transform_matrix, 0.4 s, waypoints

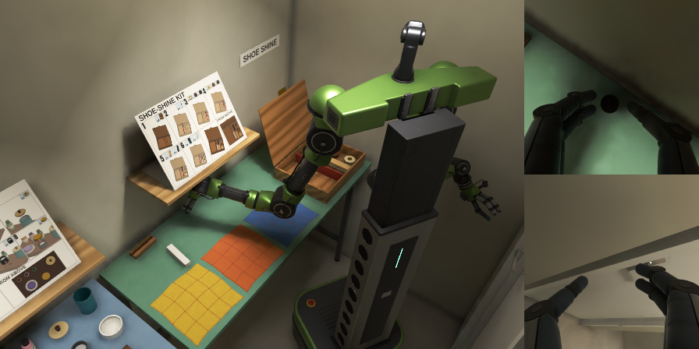R -139 -487 977, -94 -16 -29, -32 27 91, 66, tips 0 -42 145, 12 41 147, -12 41 146. L 482 648 892, 24 40 -88, 86 -51 0, 42, tips 0 30 146, 12 -29 147, -12 -29 147. Base. Camera -888 858 2240, 70 -29 -66, -38 -92 0
right matrix: 0.070 -0.321 -0.944 -0.139 -0.950 0.268 -0.161 -0.487 0.305 0.908 -0.286 0.977; gripper: 0.066; thumb: 0.000 -0.042 0.145; index: 0.012 0.041 0.147; middle: -0.012 0.041 0.146
left matrix: 0.450 0.860 0.242 0.482 0.760 -0.511 0.402 0.648 0.469 0.004 -0.883 0.892; gripper: 0.042; thumb: 0.000 0.030 0.146; index: 0.012 -0.029 0.147; middle: -0.012 -0.029 0.147
base: 0.000 0.000 0.000

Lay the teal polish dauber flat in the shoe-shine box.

right matrix: 0.069 -0.322 -0.944 -0.140 -0.950 0.268 -0.161 -0.487 0.304 0.908 -0.287 0.977; thumb: 0.000 -0.043 0.145
left matrix: 0.450 0.860 0.242 0.481 0.760 -0.511 0.402 0.649 0.469 0.004 -0.883 0.892; gripper: 0.029; thumb: 0.000 0.023 0.145; index: 0.012 -0.023 0.147; middle: -0.012 -0.023 0.147
